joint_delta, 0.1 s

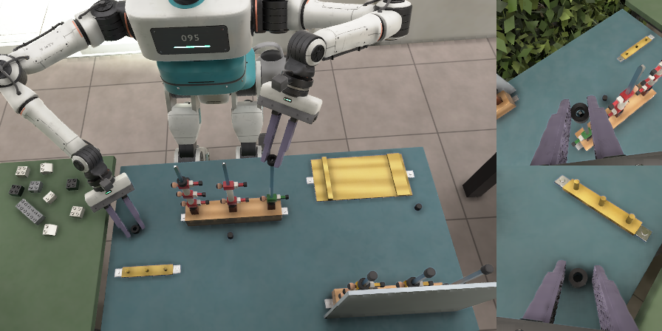R joints 94 55 -124 105 -122 26 38, 550 -212 721, 51 33 -79, 54 -84 0, 37. L joints 122 63 -93 116 -84 72 29, 502 206 1045, 55 -29 -78, -46 -89 0, 23. Torso joints 250. Base. Camera 943 182 1835, -47 -3 -88, 1 100 -4

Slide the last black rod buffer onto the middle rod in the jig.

R494499503497494499504467 L459518482535454463515477 B500500500
